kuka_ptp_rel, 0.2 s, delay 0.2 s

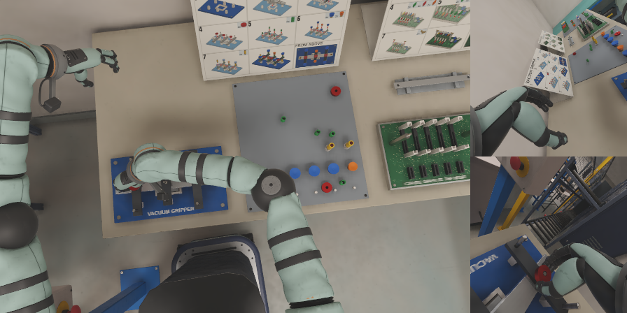R joints 82 15 -83 71 113 -51 -18, 441 141 61, 0 -1 -100, -7 100 -1, 22, tips 11 22 104, 20 58 105, 5 56 105. L joints 91 31 -43 36 118 -94 -12, 662 123 296, 0 0 -100, -49 87 0, 50, tips 13 -8 105, 20 -71 106, 5 -71 106. Torso joints 300. Base. Camera 308 -125 1042, 17 -2 -99, -15 -99 0

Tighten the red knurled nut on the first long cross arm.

R: PTP_REL {A1 -3.18, A2 -0.66, A3 3.85, A4 5.04, A5 -19.06, A6 -13.61, A7 35.60}
R: GRIP(6.2)
R: SET_thumb({thumb_x 0.1, thumb_y 2.1, thumb_z 0.0})
R: SET_index({index_x -0.2, index_y -3.0, index_z -0.8})
R: SET_middle({middle_x 0.0, middle_y -2.0, middle_z 0.0})
L: PTP_REL {A1 0.09, A2 -0.08, A3 -0.04, A4 -0.05, A5 -0.03, A6 -0.01, A7 0.06}
